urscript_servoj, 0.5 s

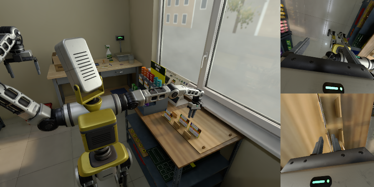R joints 25 95 -104 25 -15 85 92, 36 -743 121, -8 26 -96, -1 97 26, 27. L joints 8 146 26 85 -29 116 -159, 271 299 584, 0 0 -100, 0 -100 0, 110. Torso joints 466. Base. Camera -690 50 874, 80 -37 -48, -42 -91 0
servoj([0.4295, 1.6593, -1.8127, 0.4446, -0.2693, 1.4809, 1.6133]) # right
rq_move(192) # right
servoj([0.1400, 2.5526, 0.4603, 1.4918, -0.4986, 2.0187, -2.7734]) # left
rq_move(0) # left
set_torso([0.466])
set_base([0.000, 0.000, 0.0000])

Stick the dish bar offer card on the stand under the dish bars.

servoj([0.4054, 1.6283, -1.8893, 0.5088, -0.1737, 1.3811, 1.5966]) # right
